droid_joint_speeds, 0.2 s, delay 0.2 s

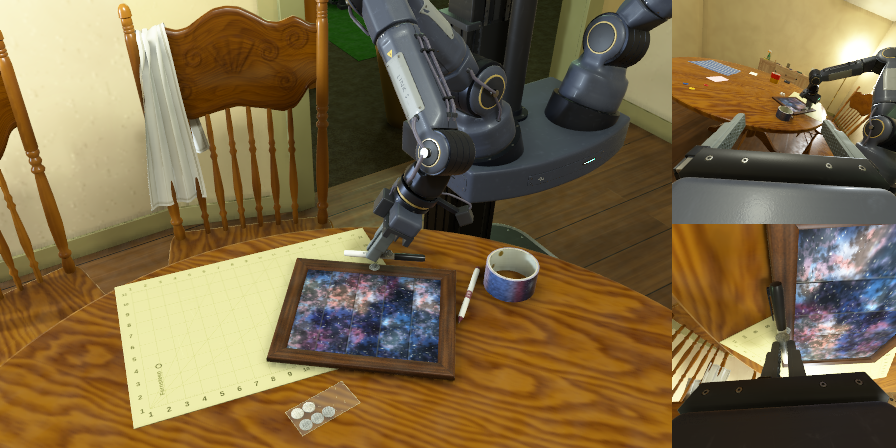R joints -97 -24 -126 107 -72 71 130, 274 -555 50, -27 -38 -88, 82 -57 0, 9. L joints 5 25 -4 116 75 73 53, 426 46 209, 12 -99 -7, -96 -13 26, 110. Torso joints 382. Camera 1018 -1019 779, -70 37 -61, 48 88 -2

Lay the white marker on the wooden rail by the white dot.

[-0.03, 0.00, -0.02, 0.00, 0.00, 0.02, 0.01, 1.00, 0.00, 0.00, 0.00, 0.00, 0.00, 0.00, 0.01, 0.00, -0.002]
